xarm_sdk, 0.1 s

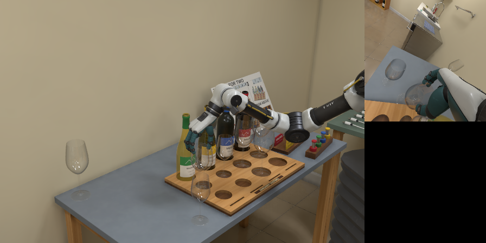R 547 -415 238, 1 -1 -100, 98 20 1, 53, tips 14 12 124, 24 80 125, 6 80 125, -10 42 56, -22 42 51. Base. Camera 1019 1027 989, -25 -89 -39, -96 27 0
arm.set_servo_cartesian([546.6, -415.5, 238.5, 179.6, 0.6, 101.5])
arm.set_gripper_position(471)
arm.move_thumb(14.3, 11.8, 124.4)
arm.move_index(23.7, 79.8, 125.2)
arm.move_middle(6.1, 80.2, 125.2)
arm.move_ring(-10.4, 42.4, 56.0)
arm.move_little(-21.8, 41.6, 50.7)
base.move(0.0, 0.0, 0.0)

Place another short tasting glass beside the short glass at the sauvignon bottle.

arm.set_servo_cartesian([497.8, -412.4, 239.4, 179.9, -0.1, 110.8])
arm.set_gripper_position(340)
arm.move_thumb(16.0, 41.9, 118.3)
arm.move_index(22.9, 64.8, 122.5)
arm.move_middle(5.7, 64.4, 121.3)
arm.move_ring(-10.6, 42.7, 55.8)
arm.move_little(-21.3, 41.1, 51.5)
base.move(0.0, 0.1, 0.0)
